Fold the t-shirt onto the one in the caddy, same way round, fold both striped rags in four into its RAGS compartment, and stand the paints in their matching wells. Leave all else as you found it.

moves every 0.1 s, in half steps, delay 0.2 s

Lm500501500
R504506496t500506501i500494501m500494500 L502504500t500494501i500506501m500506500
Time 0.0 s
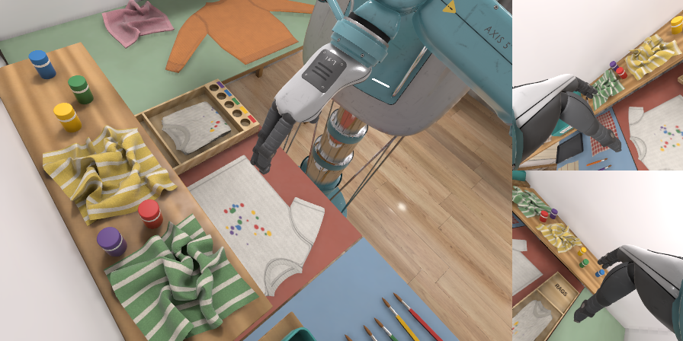C558 R463567405500600500429500429096t515488623i521606624m504606625e481559483 L522585319500600500571500571096t515512623i521394624m504394625e600554298

R510518492t500511501i500489501m500488500 L506512498t500489501i500511501m500512500
R516534486500502500500t500511501i500488501m500488500 L512524496500502500500t500488501i500512501m500512500
R522546482t500512500i500488500m500488500 L516532496t500487500i500512500m500512500
R528556475500502500500t500505500i500498500m500498500 L520540496500502500500t500497500i500501500m500501500
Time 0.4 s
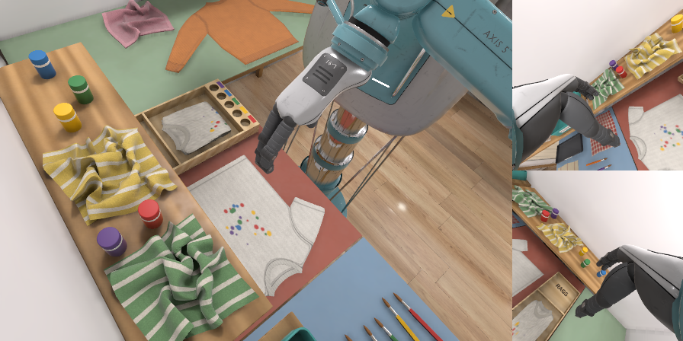C558 R464569404500600500429500429087t515496624i521597626m504598625e482560483 L523586319500600500571500571086t515504624i521403626m504402625e601555298

R531564473500502500500t500509500i500495500m500497500 L522546494500502500500t500491500i500505500m500503500
R533568473500502500500t500503500i500498500m500497500 L522552494500502500500t500497500i500502500m500503500
R532570475500502500500t500504500i500496500m500495500 L522552494500504500500t500495500i500504500m500505500
R532570477500504500500i500497500m500495500 L522552496i500503500m500505500
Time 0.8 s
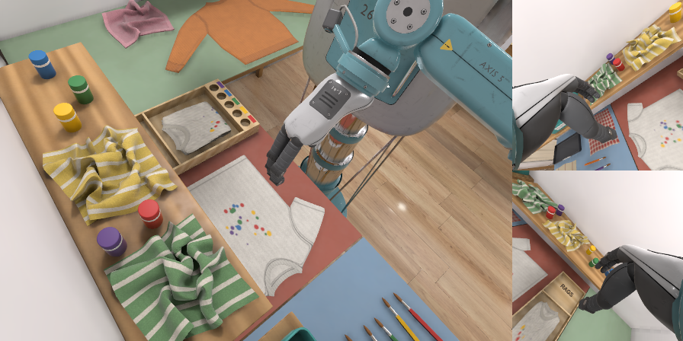C558 R470582399500600500428500431070t515506624i521589626m504591625e482563483 L527595318500600500572500570070t515494625i521410626m504409625e606560296

R532570477t500508500i500495500m500498500 L522554498500502500500t500491500i500505500m500502500
R530570477500502500500t501518498i500489499m500495499 L520556496500502500500t501481498i500512499m500505499e528524493
R530572479498502500500t500503500i500498500m500498500 L520556496500504500500t500498500i500501500m500502500
R530572479498504500500t500494500i500503500m500499500 L520556498t499507500i500497500m500501500
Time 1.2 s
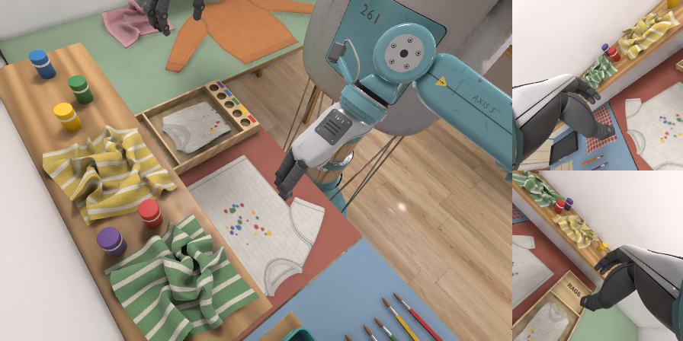C558 R477597394500600501427500432059t515511624i521584626m504586625e481569480 L532607317500600500573500568058t515488625i521416626m504414625e612566294

R528570481 L522558498500502500500
R528570483500502500500m500501500 L520558498500502500500m500499500
R528572483500502500500 L520560498500504500500
R528572483500502500500 L520560498
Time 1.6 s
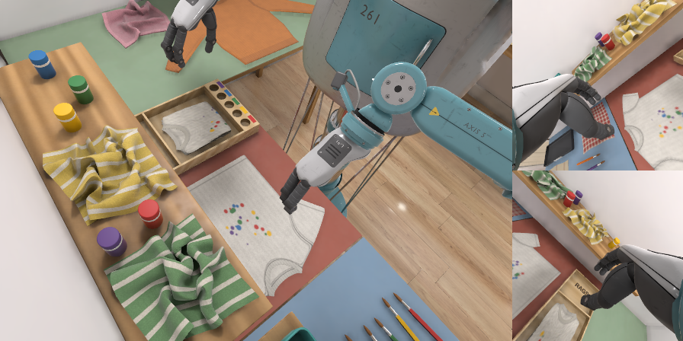C558 R483612390500600500425500434060t515510624i521584625m504585625e482577477 L537619316500600500575500567060t515490624i521415625m504415625e617572294

R526572485500504500500e510536484 L520562498500502500500e524522504
R524572488 L518562500500502500500
R524572490500502500500 L518562500500502500500
R524574490500502500500 L518564500500504500500
